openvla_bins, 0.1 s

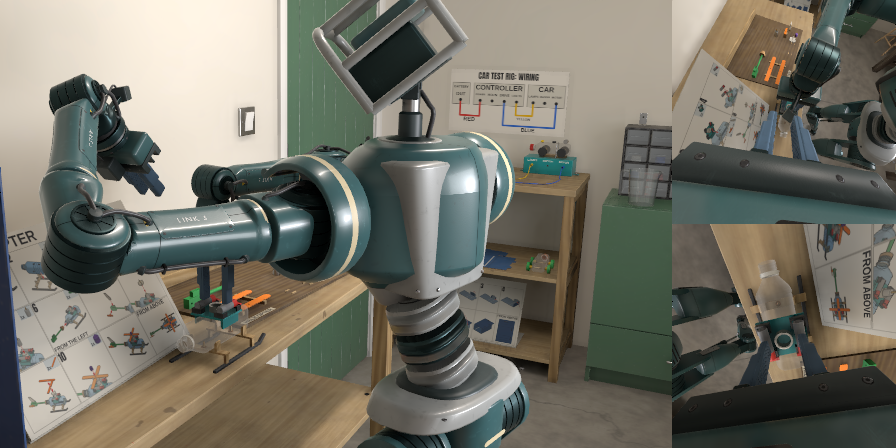R -221 130 1343, -2 97 24, -90 -12 43, 39. L -306 -61 1197, 29 55 79, 90 12 -41, 21. Base. Camera 1423, 2 -97 -24

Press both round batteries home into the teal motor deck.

128 130 128 128 128 128 90 128 128 128 128 128 128 48 128 128 128
